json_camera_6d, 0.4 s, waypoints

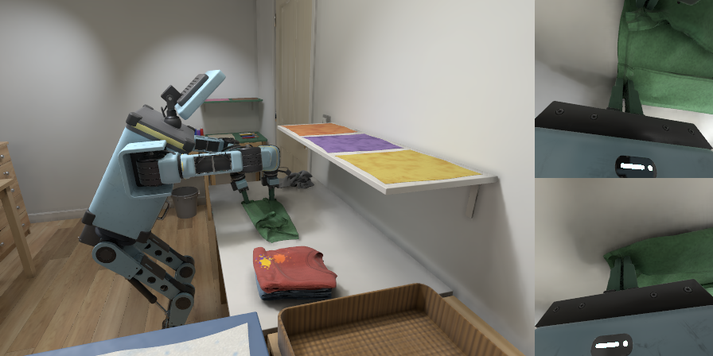R 21 102 1489, 3 94 34, 27 32 -91, 2. L -99 110 1461, 27 89 38, 26 31 -91, 6. Base. Camera 598, -1 -95 -33
{"right": {"position": [0.021, 0.102, 1.489], "rotation": [0.963, -0.120, 0.242, 0.268, 0.317, -0.910], "gripper": 0.002}, "left": {"position": [-0.099, 0.110, 1.461], "rotation": [0.925, -0.348, 0.150, 0.265, 0.309, -0.913], "gripper": 0.006}, "base": [0.000, 0.000, 0.000]}

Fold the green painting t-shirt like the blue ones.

{"right": {"position": [0.022, 0.083, 1.477], "rotation": [0.964, -0.144, 0.224, 0.261, 0.339, -0.904], "gripper": 0.004}, "left": {"position": [-0.098, 0.095, 1.449], "rotation": [0.926, -0.355, 0.131, 0.256, 0.335, -0.907], "gripper": 0.005}, "base": [0.000, 0.000, 0.000]}
